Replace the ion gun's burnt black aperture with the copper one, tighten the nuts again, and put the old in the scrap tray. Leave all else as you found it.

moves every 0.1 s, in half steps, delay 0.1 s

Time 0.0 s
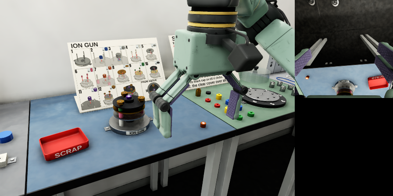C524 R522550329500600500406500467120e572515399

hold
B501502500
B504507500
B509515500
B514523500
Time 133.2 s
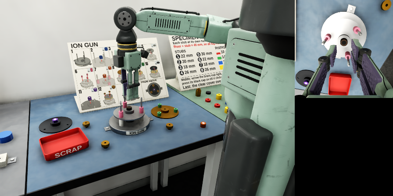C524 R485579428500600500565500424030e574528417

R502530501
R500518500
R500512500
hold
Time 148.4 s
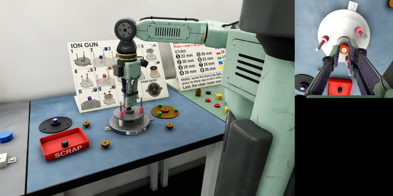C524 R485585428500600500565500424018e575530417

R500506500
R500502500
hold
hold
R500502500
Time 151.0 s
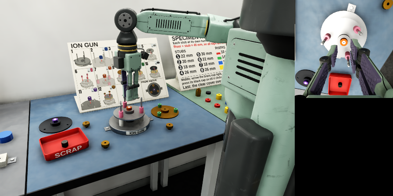C524 R486575428500600500564500423031e575525416

R545484532500508500500
R573494553500510500500e555504482
R589502562500512500500e564508477
R592506565500514500500e562512476
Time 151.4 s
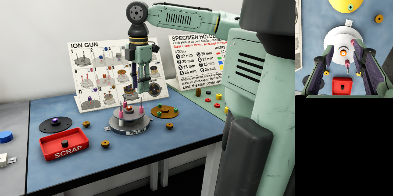C524 R499573438500600500559500419041e585526412

R592520565500514500500e559522479
R587540561500516500500e554526481
R569568547501516498500e542534487
R551586534501516498500e531540494
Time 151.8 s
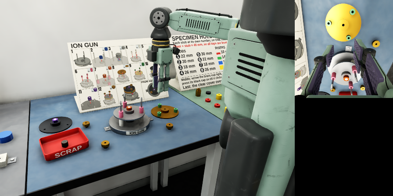C524 R517581450500600500549500413041e597532408

R524584519500512500500e518536499
R511572509500510500500e510532502
R504548502
R500526500
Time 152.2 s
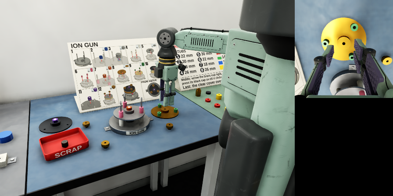C524 R521596453500600500543500410041e599539408

R500514500
R500510500
hold
hold
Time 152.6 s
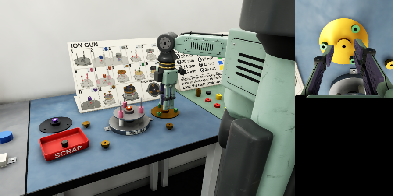C524 R521599453500600500543500410041e600540408

hold
R500512500
R500526500
R500526500
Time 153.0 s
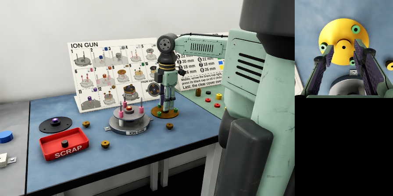C524 R521601453500600500543500410041e600541409

R499516502
R500508500
hold
R500500500
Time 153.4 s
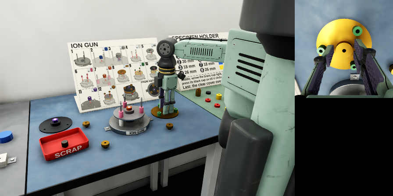C524 R521604453500600500543500410041e600543409

R500498500501500498481
hold
R500500500500500500500
hold
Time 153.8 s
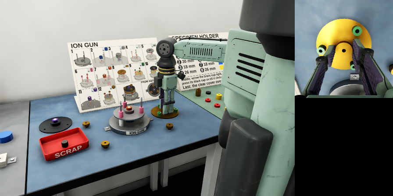C524 R521603453500600500543500410033e600543409

hold
hold
hold
hold
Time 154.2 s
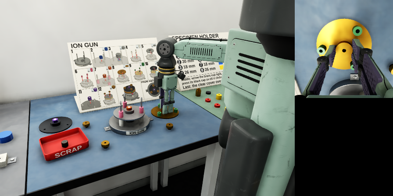C524 R521603453500600500543500410033e600543409

hold
hold
R500496500
R500490500
R500480500
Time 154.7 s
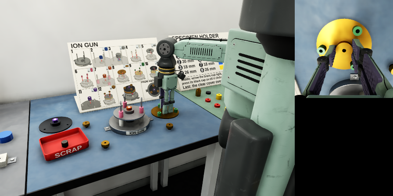C524 R521603453500600500543500410032e600542409

R500470500e499482497
R498456499e497472497
R498442499e495468496
R498430499e493466495
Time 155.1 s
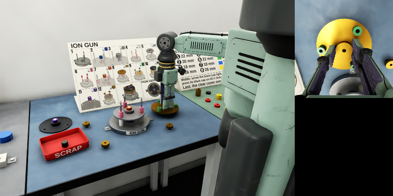C524 R521595453500600500543500410032e599538408

R496426498e491466496
R490424493e488464497
R480430485e483464499
R472438479e480468502
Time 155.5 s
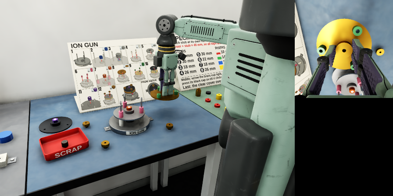C524 R519581452500600500543500410032e598532408

R464446476e474470504
R459458469e474476506
R451468466e471478507
R445480461e466480509
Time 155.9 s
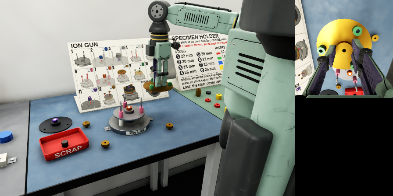C524 R510571445500600500543500410032e591525409

R438486456e462484512
R432492451e457486514
R433496452e455486514
R440498457e458490513
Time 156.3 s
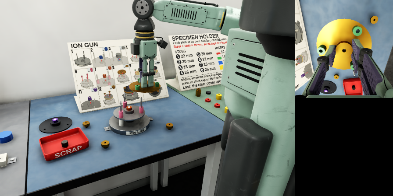C524 R496569435500600500543500410032e582522412

R451498466e463492510
R462502473e470496509
R468508478e477500508
R478514484e487504505
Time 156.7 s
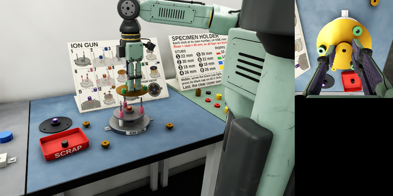C524 R487570429500600500543500410032e575521414

R489518491e494506504
R495516496e498508504
R498510499e499504502
hold
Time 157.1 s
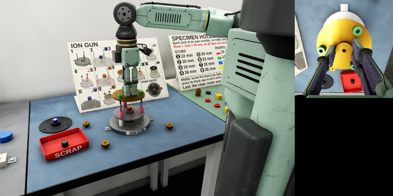C524 R485574428500600500543500410032e574522415

hold
hold
R500500500500498500500
R501502498
R501504498
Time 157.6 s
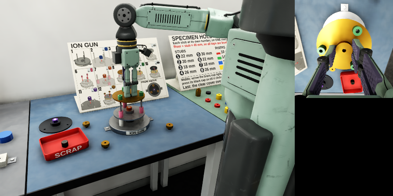C524 R485575428500600500544500410032e574522415

R502506501
R500506500
R500506500
R500506500
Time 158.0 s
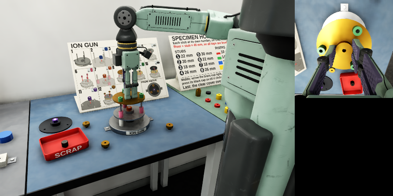C524 R485577428500600500544500410032e574523415

R500506500
R500506500
R501506498
R501506498
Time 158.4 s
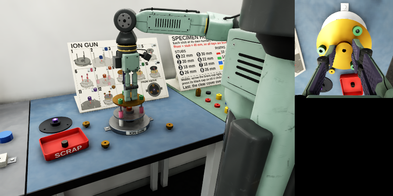C524 R485579428500600500544500410032e574524415

R500504500
R500502500
R500502500
R500502500
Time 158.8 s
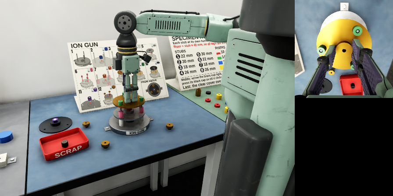C524 R485580428500600500544500410032e575525416

R500502500
R500502500
R500506500
R500508500
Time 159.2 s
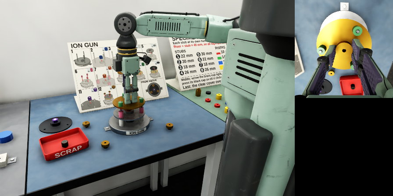C524 R485581428500600500544500410032e575526416

R500508500
R501508498e503498499
R501508498
R500508500
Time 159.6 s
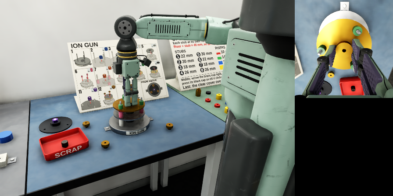C524 R485584428500600500544500410032e575526416

R500508500
R500506500
hold
R500496500
hold
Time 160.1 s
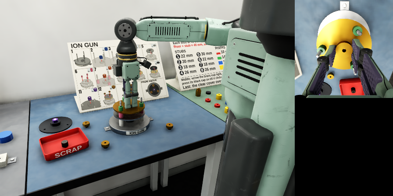C524 R485585428500600500544500410032e575527416

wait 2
R500498500
hold
R500500500500500500510
R500500500500500500506
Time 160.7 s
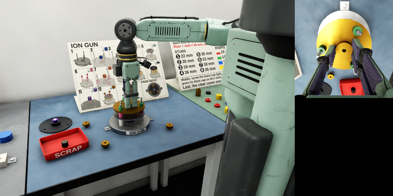C524 R485585428500600500544500410034e575527416

hold
hold
R500498500
R500494500
R500490500
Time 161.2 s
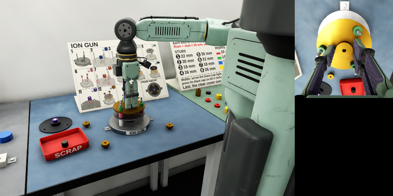C524 R485585428500600500544500410039e575527416

R501484498
R501476498
R500462500
R497456501500500500506
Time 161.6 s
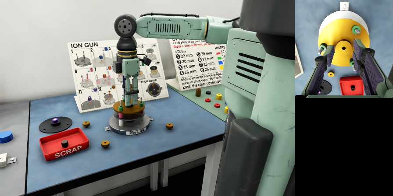C524 R485580428500600500544500410039e575525416

R489460500500498500500e487478495
R470472498500496500500
R435486499500494500500
R405498499500492500500e406498517
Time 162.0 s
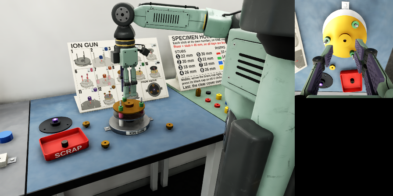C524 R481573428500600500545500411045e567522416

R390502497500492500500e392498513
R386500497502492501500e387502506
R386500497502492501500e387508500
R382502496502490501500e384510492
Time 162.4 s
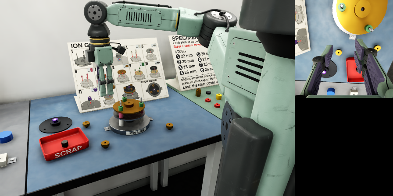C524 R458573427501600500551499414045e543523418

R384502497502490501500e385510484
R386506497501490503500e386516478
R386518497501490503500e386522471
R397540498502490501500e400532469
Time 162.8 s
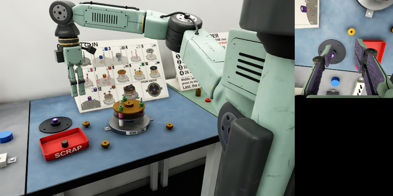C524 R434574427501600499557499418045e519526413

R416566499502490501500e420542475
R441584501501490503500e449548487
R469580502503492503500
R488564502503494503500
